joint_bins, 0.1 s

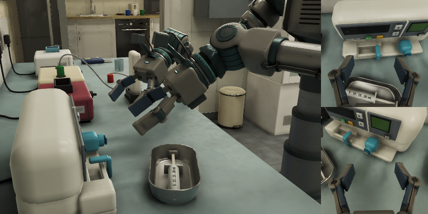R joints 43 10 -48 99 -158 63 20, 586 85 987, 66 52 -54, 62 -79 0, 80. L joints 61 61 -69 119 -153 63 66, 581 279 1012, 81 0 -58, -1 -100 0, 80. Torso joints 396. Base. Camera 640 830 1225, -18 -93 -33, -98 19 0

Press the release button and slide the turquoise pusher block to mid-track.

128 128 128 128 128 128 128 212 128 128 128 128 128 128 128 213 128 128 128 128
